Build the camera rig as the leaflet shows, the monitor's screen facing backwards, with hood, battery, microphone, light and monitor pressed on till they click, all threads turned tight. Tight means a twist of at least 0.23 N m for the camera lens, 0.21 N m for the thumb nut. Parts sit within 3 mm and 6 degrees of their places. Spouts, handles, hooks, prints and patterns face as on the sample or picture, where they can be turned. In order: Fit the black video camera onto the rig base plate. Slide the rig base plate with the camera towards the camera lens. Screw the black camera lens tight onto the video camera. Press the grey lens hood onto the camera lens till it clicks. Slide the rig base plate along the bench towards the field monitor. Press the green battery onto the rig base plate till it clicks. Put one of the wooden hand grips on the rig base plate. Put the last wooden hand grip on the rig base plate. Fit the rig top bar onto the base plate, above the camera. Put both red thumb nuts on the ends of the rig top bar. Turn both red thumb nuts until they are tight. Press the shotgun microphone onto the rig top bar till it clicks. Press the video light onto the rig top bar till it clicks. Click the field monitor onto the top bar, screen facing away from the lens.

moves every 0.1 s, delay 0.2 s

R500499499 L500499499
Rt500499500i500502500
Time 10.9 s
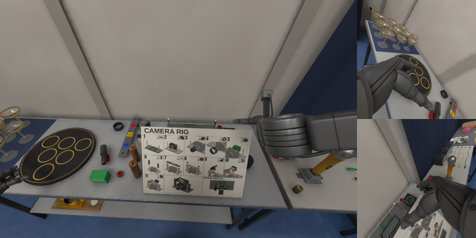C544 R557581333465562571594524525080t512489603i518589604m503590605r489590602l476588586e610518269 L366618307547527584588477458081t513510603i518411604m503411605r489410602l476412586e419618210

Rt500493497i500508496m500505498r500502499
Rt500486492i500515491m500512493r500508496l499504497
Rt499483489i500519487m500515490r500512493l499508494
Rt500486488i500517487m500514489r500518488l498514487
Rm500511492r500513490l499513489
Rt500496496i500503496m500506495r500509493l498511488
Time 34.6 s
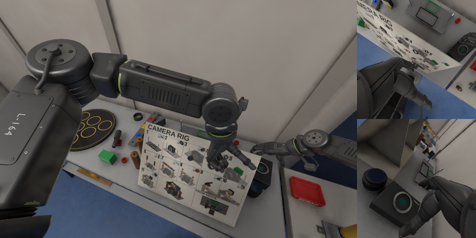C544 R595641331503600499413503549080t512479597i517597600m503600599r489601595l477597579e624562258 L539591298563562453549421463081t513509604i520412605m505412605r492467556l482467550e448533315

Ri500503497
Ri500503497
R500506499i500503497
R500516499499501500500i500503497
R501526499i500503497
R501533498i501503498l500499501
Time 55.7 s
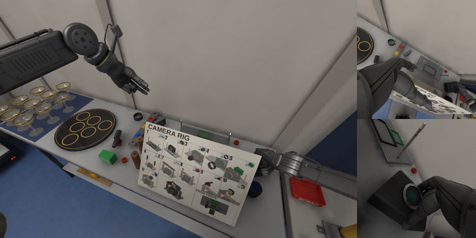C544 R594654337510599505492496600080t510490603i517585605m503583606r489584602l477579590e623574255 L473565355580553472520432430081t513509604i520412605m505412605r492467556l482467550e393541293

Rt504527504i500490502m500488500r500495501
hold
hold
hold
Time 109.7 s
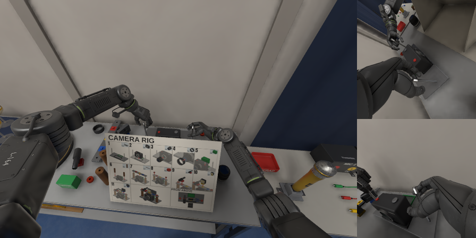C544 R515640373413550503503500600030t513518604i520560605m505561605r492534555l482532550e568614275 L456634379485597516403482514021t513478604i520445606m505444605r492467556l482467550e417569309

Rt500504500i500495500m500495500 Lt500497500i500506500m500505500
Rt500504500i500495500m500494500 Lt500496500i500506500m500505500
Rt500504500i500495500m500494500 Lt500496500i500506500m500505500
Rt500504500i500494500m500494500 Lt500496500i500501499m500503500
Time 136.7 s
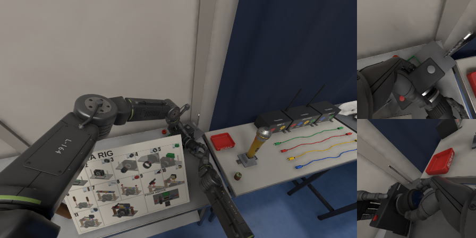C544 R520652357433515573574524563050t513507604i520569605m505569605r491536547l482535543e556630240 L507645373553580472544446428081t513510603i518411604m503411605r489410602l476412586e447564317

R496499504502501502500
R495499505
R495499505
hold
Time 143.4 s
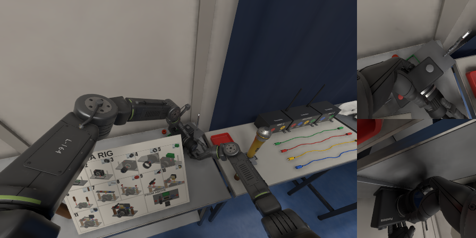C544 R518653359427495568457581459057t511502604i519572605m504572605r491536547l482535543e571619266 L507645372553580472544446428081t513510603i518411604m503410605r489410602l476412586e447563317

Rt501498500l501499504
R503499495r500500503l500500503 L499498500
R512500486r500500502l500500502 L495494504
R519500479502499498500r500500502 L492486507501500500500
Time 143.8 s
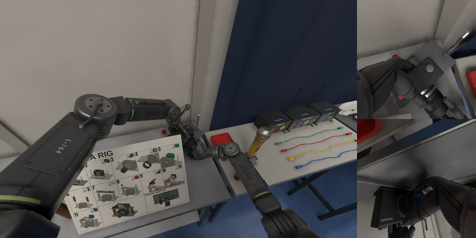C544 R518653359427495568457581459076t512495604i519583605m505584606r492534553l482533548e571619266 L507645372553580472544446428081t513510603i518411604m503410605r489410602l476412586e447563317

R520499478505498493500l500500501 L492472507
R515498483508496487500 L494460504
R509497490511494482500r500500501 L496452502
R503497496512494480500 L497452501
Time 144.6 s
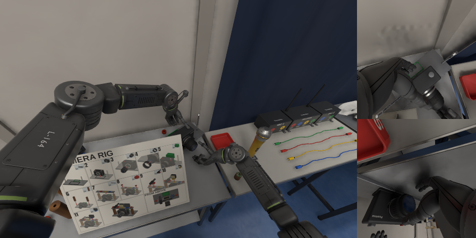C544 R525653353422505562483594471076t513495604i519583605m505584606r492534556l482533550e581619259 L504626376553580473544447428081t513510603i518411604m503410605r489410602l476412586e441552317

R499495501513493478500
R501494502513492478500
R502493503513491479500
R503491504512490479500
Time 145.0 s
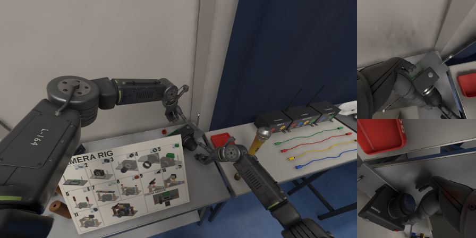C544 R524652353420516558508598484076t513495604i519583605m505584606r492534556l482533550e583618261 L504622376553580473544446428081t513510603i518411604m503410605r489410602l476412586e441551317

R505489506512489479500
R506488507511487480500
R508487508511486480500
R509486508510485481500
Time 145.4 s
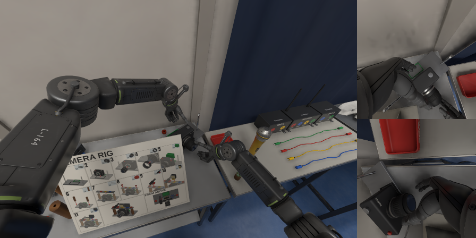C544 R526649355419529550534594502076t513495604i519583605m505584606r492534556l482533550e585615264 L504622376553580473544446428081t513510603i518411604m503410605r489410602l476412586e441551317

R510484509510484481500
R510484509510483482500
R511483510509483482500e510481517
R511483510508482482500
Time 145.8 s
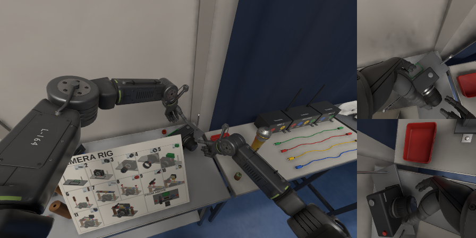C544 R528646357418539541549585517076t513495604i519583605m505584606r492534556l482533550e588611268 L504622375553580473544446428081t513510603i518411604m503410605r489410602l476412586e441551317

R512482511508482483500
R513482511508482483500
R513481511507481483500
R513480511507481483500
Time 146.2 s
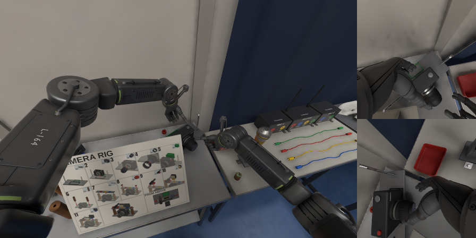C544 R532641360420552530560572535076t513495604i519583605m505584606r492534556l482533550e591605273 L504622375553580473544446428081t513510603i518411604m503410605r489410602l476412586e441551317

R513480512507480483500
R513480512506480483500
R513480512506480484500
R513480512506480484500
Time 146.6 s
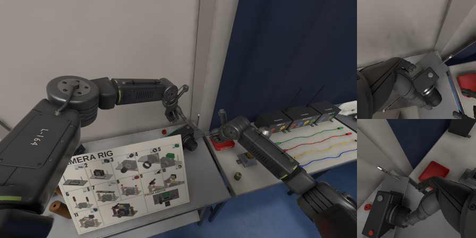C544 R536636364426565518562557554076t513495604i519583605m505584606r492534556l482533550e593598278 L504622375553580473544446428081t513510603i518411604m503410605r489410602l476412586e441551317

R513479512506480484500
R514479512506480483500
R514479512506481483500
R513480511507481484500
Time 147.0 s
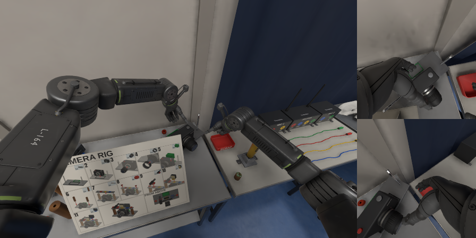C544 R541630368436576507557542570076t513495604i519583605m505584606r492534556l482533550e594592282 L504622375553580473544446428081t513510603i518411604m503410605r489410602l476412586e441551317

R513480511507480484500
R513480511507480484500
R513481511506481484500
R511483509506483486500
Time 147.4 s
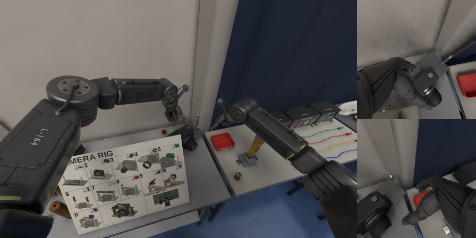C544 R546624371450586500547527584076t513495604i519583605m505584606r492534556l482533550e594587285 L504622375553580473544446428081t513510603i518411604m503410605r489410602l476412586e441551317

R509485507505487488500e501485507
R506489505504490491500
hold
hold
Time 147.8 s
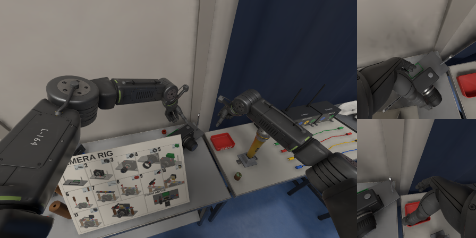C544 R550619374464593498534516593076t513495604i519583605m505584606r492534556l482533550e595582287 L504622375553580473544446428081t513510603i518411604m503410605r489410602l476412586e441551317

hold
R500499499
hold
hold
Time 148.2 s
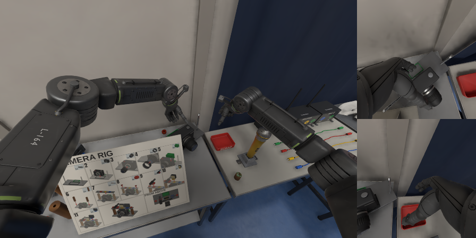C544 R551618375467594498531513594076t513495604i519583605m505584606r492534556l482533550e595581287 L504622375553580473544446428081t513510603i518411604m503410605r489410602l476412586e440551317

B500502501
B498509505
B495520510
B492531517
B490542523
B487551527
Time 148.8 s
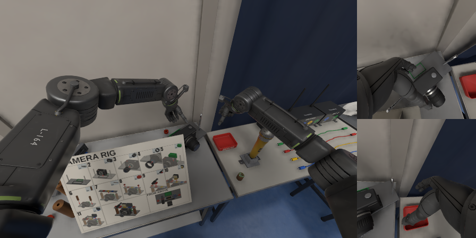C544 R549619375466594498531514594076t513495604i519583605m505584606r492534556l482533550e590581288 L503622375553581473544447428081t513510603i518411604m503410605r489410602l476412586e435551316

B485557530
B484561533
B484563534
B484563534
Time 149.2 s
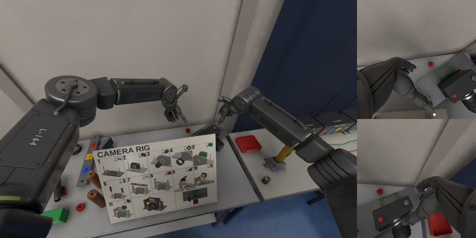C544 R550618375467594498531513594076t513495604i519583605m505584606r492534556l482533550e591581288 L504622375553580473544446428081t513510603i518411604m503410605r489410602l476412586e435551315

B485560532
B486555530
B488547526
B490538521
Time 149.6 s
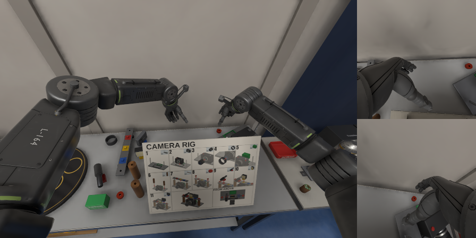C544 R551618375467594498531513594076t513495604i519583605m505584606r492534556l482533550e593581288 L504622375553580473544446428081t513510603i518411604m503410605r489410602l476412586e437551316

B493528515
B496517509
B498508504
B500508505
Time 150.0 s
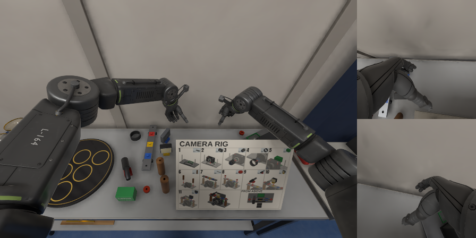C544 R552618375467594498531513594076t513495604i519583605m505584606r492534556l482533550e596581288 L505622375553580473544446428081t513510603i518411604m503410605r489410602l476412586e442551317

B501517509
B501530515
B501541521
B501550526
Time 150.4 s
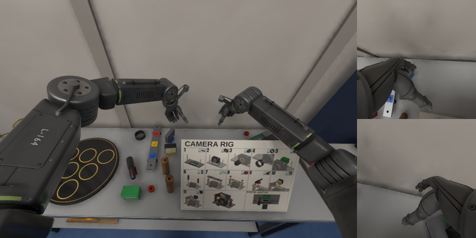C544 R550619375466594498531513594076t513495604i519583605m505584606r492534556l482533550e589581289 L503622375552581473544447428081t513510603i518411604m503410605r489410602l476412586e435551317

B501556530
B500561532
R502499498 B500563533
B500563532
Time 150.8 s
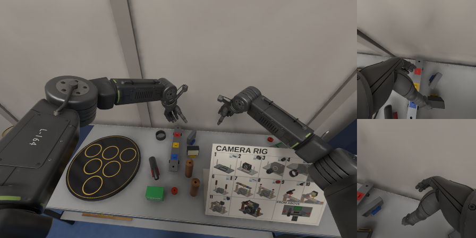C544 R550618375467594498531513594076t513495604i519583605m505584606r492534556l482533550e591581289 L504622375553580473544446428081t513510603i518411604m503410605r489410602l476412586e436551316

B501561532
B501557530
B501550527
B500542522
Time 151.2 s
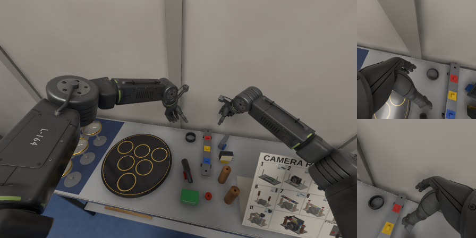C544 R551618375467594498531513594076t513495604i519583605m505584606r492534556l482533550e592581289 L504622375553580473544446428081t513510603i518411604m503410605r489410602l476412586e437551317

B500532517
B501521511
B501510505
hold
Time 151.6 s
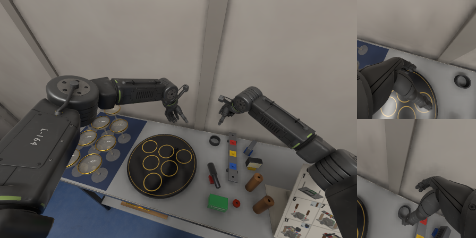C544 R551618375467594498531513594076t513495604i519583605m505584606r492534556l482533550e596581287 L505622375553580473544446428081t513510603i518411604m503410605r489410602l476412586e441551317

hold
hold
hold
hold
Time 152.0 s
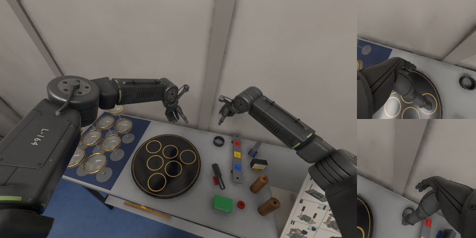C544 R551618375467594498531513594076t513495604i519583605m505584606r492534556l482533550e595581287 L504622375553580473544446428081t513510603i518411604m503410605r489410602l476412586e440551317

hold
hold
hold
R501509499500499497500t500499500i500501500
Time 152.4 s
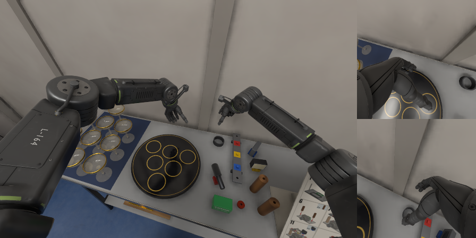C544 R551618375467594498531513594076t513495604i519583605m505584606r492534556l482533550e596581287 L504622375553580473544446428081t513510603i518411604m503410605r489410602l476412586e441551317

R501519499501497493500
R501533500501495488500
R502543501501494484500
R504550501500493482500
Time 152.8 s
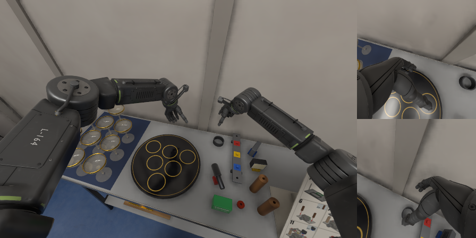C544 R551622375471596497530512595077t513494604i520584605m505584606r492534556l482533550e594583288 L504622375553580473544446428081t513510603i518411604m503410605r489410602l476412586e440551317

R506552500501492481500
R510548497503492483500
R513541494504492486500
R512532494504494491500
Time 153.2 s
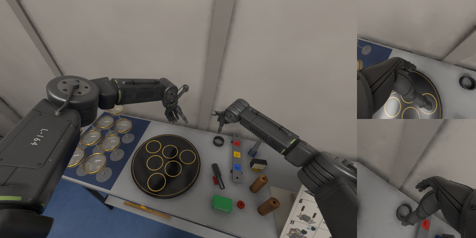C544 R553638376489599496524506597077t513494604i520584605m505584606r492534556l482533550e590587288 L504622375553580473544446428081t513510603i518411604m503410605r489410602l476412586e441551317

R508525495e498507497
R503517497
hold
R500504499
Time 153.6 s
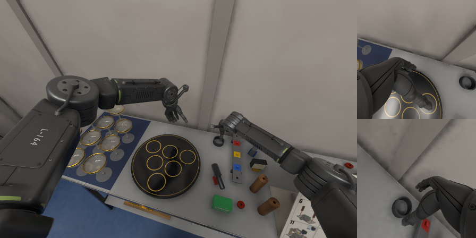C544 R557648375499600499518501598077t513494604i520584605m505584606r492534556l482533550e589590286 L504622375553580473544446428081t513510603i518411604m503410605r489410602l476412586e440551317

hold
hold
hold
R499508499
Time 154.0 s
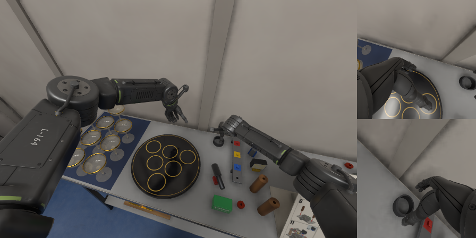C544 R557650375500600500518500598077t513494604i520584605m505584606r492534556l482533550e589590286 L504622375553580473544446428081t513510603i518411604m503410605r489410602l476412586e441551317

R499517500501500499500
R499525499
R499528499t500504500i500496500m500498499
R499526499t500506500i500494500m500496499
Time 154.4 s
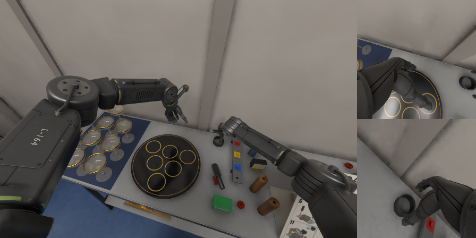C544 R557655375500600500518500598077t513494604i519584605m505584606r492534556l482533550e587592286 L504622375553580473544446428081t513510603i518411604m503410605r489410602l476412586e441551317

R499522499t500506500i500494500m500495500
R499513499i500498500m500498500l501500500
R500507498t500511501i500494501m500494501r500500499l501500499
Rt500501500i500499500m500498500r500499500l501500500
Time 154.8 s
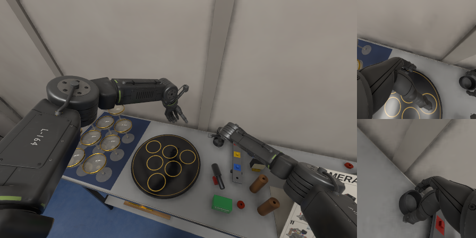C544 R557662375500600500518500598065t513501604i519578605m505579605r492534556l482533550e584595286 L504622375553580473544446428081t513510603i518411604m503410605r489410602l476412586e441551317

Rt500502500i501498500m500498500r500499500
Rt500503500i501497500m500495500r500500501l500500501
Ri500495500r500501500
Ri500495500m500495500
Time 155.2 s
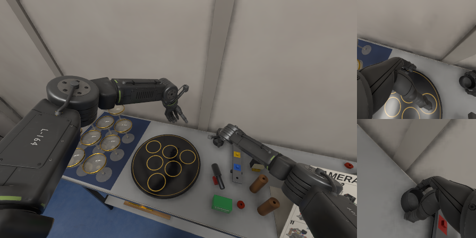C544 R557663375501600501518499598058t513505605i520575605m505575605r492533556l482533550e584596286 L504622375553580473544446428081t513510603i518411604m503410605r489410602l476412586e441551317

Rt499500500i500501500m500499500
Rt500509499i500497500m500496499r500500499l500500499
Rt501519498i499493500m500492499r500500497l500500498
Rt502524497i499489499m500489498
Rt501522497l501500498
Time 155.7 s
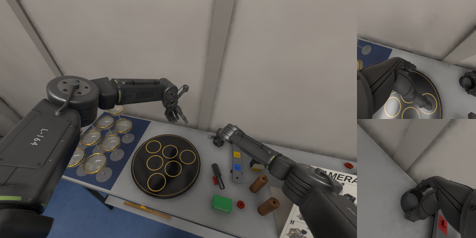C544 R557663375500600501518499598054t513507605i520573605m505573605r492534555l482533550e584596286 L504622375553580473544446428081t513510603i518411604m503410605r489410602l476412586e441551317

Rt501523497i499487499m500486498r500500498l501500498
Rr500500498
Rt501524496r500500498l500500498
hold
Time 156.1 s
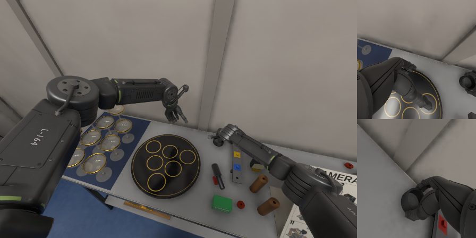C544 R557663375500600501518499598052t513507605i520572605m505572605r492534551l482533546e584596286 L504622375553580473544446428081t513510603i518411604m503410605r489410602l476412586e441551317

Rm500488498r500500498l500500498
hold
R500497499
R499487499r500501498l500501499
R498475501499501501500
R494462505497503505500
R491452509495505509500e501479513
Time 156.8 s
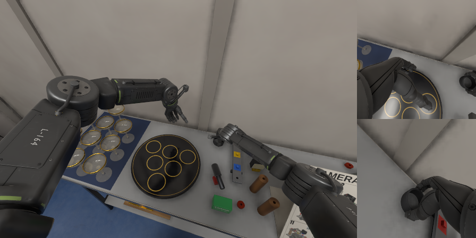C544 R557661375500600501518499598052t513507605i520572605m505572605r492534548l482534544e585595286 L504622375553580473544446428081t513510603i518411604m503410605r489410602l476412586e441551317

R489444508494507514500r499501499l500501499e504477512
R490439504495508517500e510477508
R493436498497509520500
R496434494499510521500
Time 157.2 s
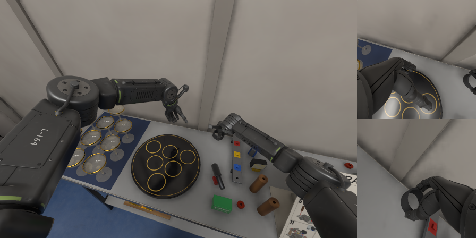C544 R554646377490599496524506597052t513508605i520572605m505572605r491535547l482535543e587588289 L504623375553580473544446428081t513510603i518411604m503410605r489410602l476412586e441551317

R499436491500510520500
R500441490501509519500
R501451491501507515500
R500462493501505512500
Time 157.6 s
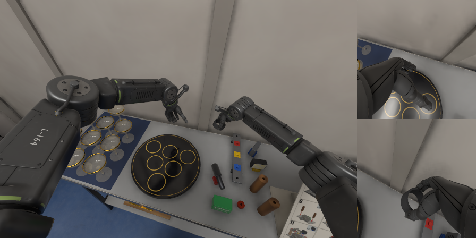C544 R552626376468595497532513594052t513508605i520572605m505572605r491535547l482535543e594584287 L504622375553580473544446428081t513510603i518411604m503410605r489410602l476412586e440551317

R500476495
R500488497500502504500
hold
hold
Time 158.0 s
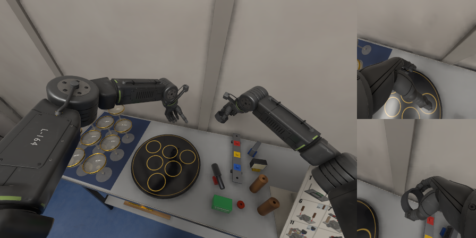C544 R552615375457590500535517592052t513508605i520572605m505572605r491535547l482535543e597582285 L504622375553580473544446428081t513510603i518411604m503410605r489410602l476412586e440551317

hold
hold
B500494497
B499485491
B499474485
